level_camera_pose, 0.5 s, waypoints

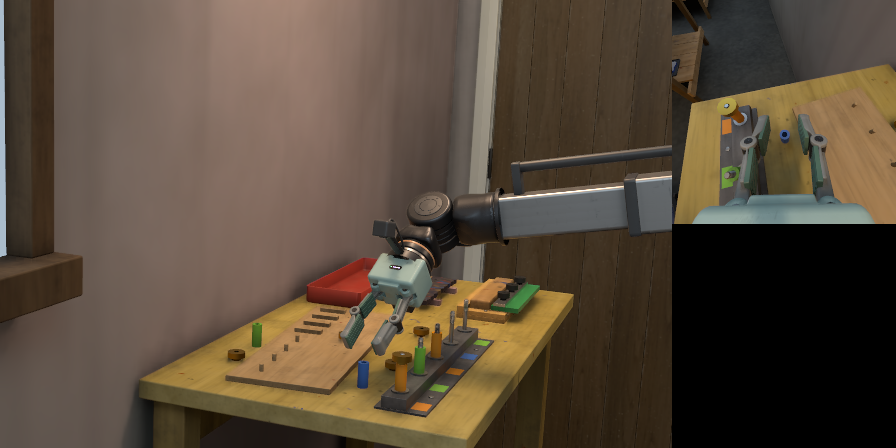R 57 376 1317, -44 60 -67, -84 0 54, 36. Camera 1220, 1 17 99, 100 -4 0
R514594579456560433416500554036

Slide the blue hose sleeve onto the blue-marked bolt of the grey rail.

R514603579
